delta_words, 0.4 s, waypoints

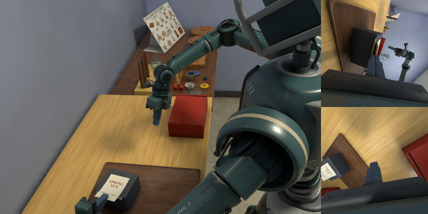R -91 732 942, -23 96 -15, 57 26 78, 0. L -266 784 617, 35 26 90, 9 -97 25, 0. Base. Camera 878, -6 57 82, 100 10 0

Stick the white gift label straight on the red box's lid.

R right 0 open 1 L left 3 up 41 near 8 tipaway 1 tipright 1 B500500500
